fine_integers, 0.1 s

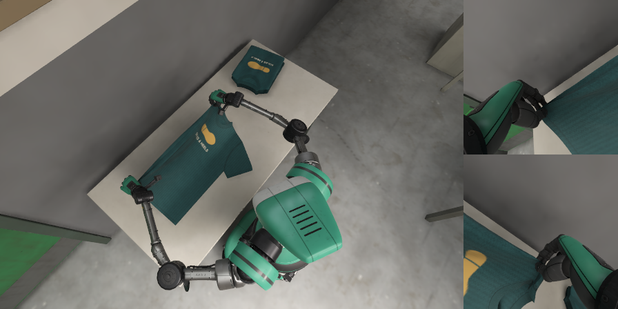R 692 -348 1032, 25 0 -97, 97 0 25, 0, tips 15 44 122, 19 58 125, 5 57 125, -12 53 122, -28 55 109. L 695 259 1032, 24 1 -97, -97 1 -24, 2, tips 17 -42 123, 23 -59 126, 4 -58 125, -13 -53 122, -28 -55 109. Base. Camera 100 247 2248, 24 -31 -92, -79 -62 0
69179,-34817,103176,20905,20877,2680,0,1528,4410,12210,1863,5836,12523,476,5729,12474,-1240,5304,12206,-2768,5470,10928,69464,25932,103161,-20835,20961,-2473,193,1706,-4169,12271,2303,-5883,12560,403,-5841,12489,-1258,-5314,12183,-2761,-5468,10929,0,0,0

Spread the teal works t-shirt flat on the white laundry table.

69210,-34817,103433,20892,20866,2716,0,1939,6958,10893,2012,4128,11856,491,4864,12079,-1235,5336,12187,-2762,5466,10929,69410,25985,103419,-20805,20950,-2487,0,1932,-6915,10847,2028,-4054,11799,401,-5018,12148,-1234,-5332,12200,-2755,-5464,10930,-14,3,-1
